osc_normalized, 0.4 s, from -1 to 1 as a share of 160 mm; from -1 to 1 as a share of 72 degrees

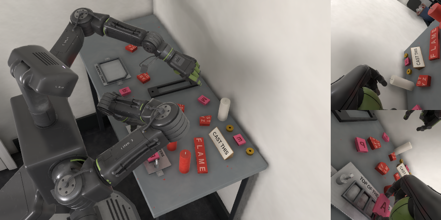R 330 5 58, 1 -33 -94, 100 2 0, 24, tips 15 20 124, 15 72 125, 6 45 62, -10 43 56, -22 42 51. L 577 102 165, 50 -12 -86, -31 90 -30, 33, tips 15 -13 124, 15 -80 125, 6 -43 74, -10 -41 66, -21 -39 59. Base. Camera 78 -719 1116, 27 59 -76, 91 -42 0

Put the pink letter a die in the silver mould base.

[-0.006, -0.004, -0.026, 0.000, 0.000, 0.000, 0.82, 0.000, 0.000, 0.000, 0.000, 0.000, 0.000, 0.000, 0.000, 0.000, 0.000, 0.000, 0.000, 0.000, 0.000, 0.000, 0.000, 0.000, 0.000, 0.000, 0.000, 0.000, 0.30, 0.000, 0.000, 0.000, 0.000, 0.000, 0.000, 0.000, 0.000, 0.000, 0.000, 0.000, 0.000, 0.000, 0.000, 0.000, 0.000, 0.000, 0.000]
